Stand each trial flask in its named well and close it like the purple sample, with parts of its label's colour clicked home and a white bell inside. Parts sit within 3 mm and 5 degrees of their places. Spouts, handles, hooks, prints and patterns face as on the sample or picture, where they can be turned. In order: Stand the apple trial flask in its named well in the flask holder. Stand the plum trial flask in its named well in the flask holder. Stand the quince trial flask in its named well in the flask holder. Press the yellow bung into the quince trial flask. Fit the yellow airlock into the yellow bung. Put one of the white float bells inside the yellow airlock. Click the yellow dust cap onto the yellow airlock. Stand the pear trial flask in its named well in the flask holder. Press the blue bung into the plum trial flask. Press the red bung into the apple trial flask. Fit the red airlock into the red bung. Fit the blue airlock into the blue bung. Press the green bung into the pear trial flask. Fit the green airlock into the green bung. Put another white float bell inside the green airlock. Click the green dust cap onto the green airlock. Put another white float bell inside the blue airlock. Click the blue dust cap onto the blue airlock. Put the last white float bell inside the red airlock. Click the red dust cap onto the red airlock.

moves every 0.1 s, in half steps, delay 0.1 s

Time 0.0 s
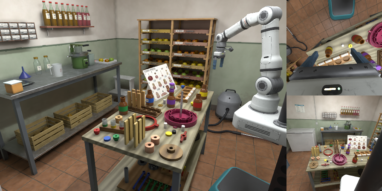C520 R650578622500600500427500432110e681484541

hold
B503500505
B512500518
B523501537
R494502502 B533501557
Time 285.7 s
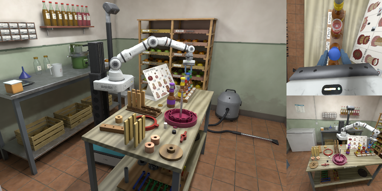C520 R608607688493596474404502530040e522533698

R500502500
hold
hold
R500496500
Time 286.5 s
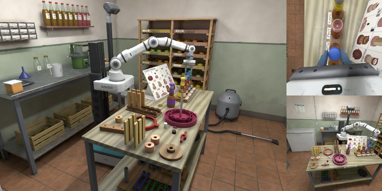C520 R609607688492596474404500529040e522533698

hold
R498502500
R498508500
R498508500
hold
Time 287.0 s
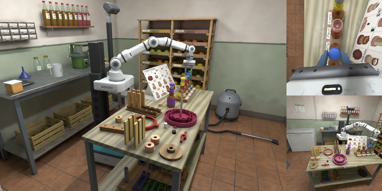C520 R609607688492596474404501529040e522533698

hold
R500504500500500502512
hold
hold
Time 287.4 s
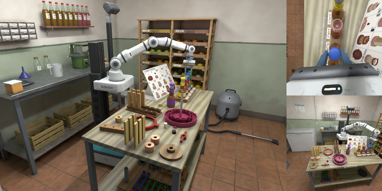C520 R608607688492596473404500529046e522533698

hold
hold
hold
R500484498
R498468494500500500484
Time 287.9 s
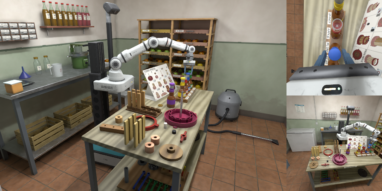C520 R609608688492596473404500529052e522534698

R489464476
R476470453
R463476426
R454480410
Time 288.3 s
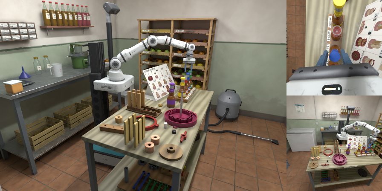C520 R606602684492596473404500529039e520529696

R448486402500502500500
R448488400
R448492400
R446492400500502500500
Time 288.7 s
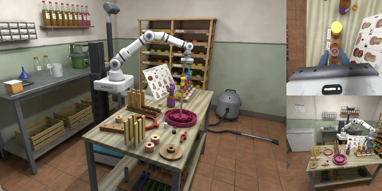C520 R597599665492596474405500530036e512518686

R446494400
R446494400
R446496402
R444496402500502500500
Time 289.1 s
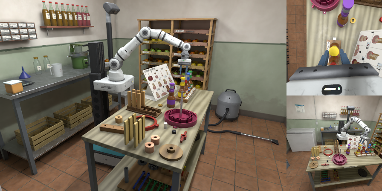C520 R586598644492596474405500531036e504511677

R446498402
R446502400498502500500
R446504400
R446506400500502500500
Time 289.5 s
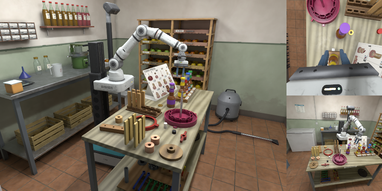C520 R574597624492596474405500532036e498507669

R448510400
R450514400500502500500
R450518400498502502500
R452520400
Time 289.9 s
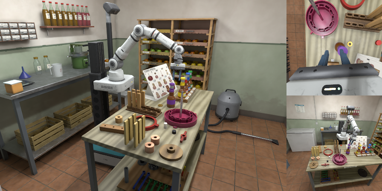C520 R563599603491596475406500533036e493507660

R454526400500502500500
R456530400
R460534400500502500500
R462536400498502500500
